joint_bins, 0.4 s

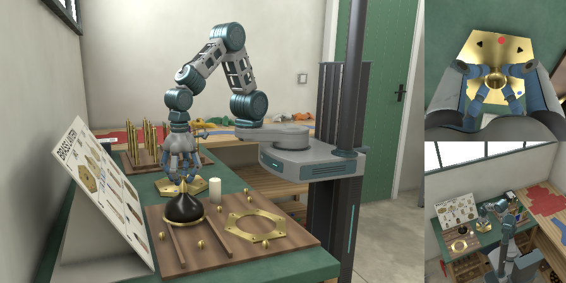R joints 21 -45 18 122 0 40 -35, 515 67 37, 0 0 -100, 52 85 0, 39, tips 0 -28 157, 29 0 157, 0 31 158, -29 0 157. Torso joints 584. Base. Camera 693 1013 394, -28 -93 -24, -96 30 -1

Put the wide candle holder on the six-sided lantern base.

121 125 110 126 128 148 137 66 128 126 128 129 128 128 128 128 128 128 128 128 128 128 128 128
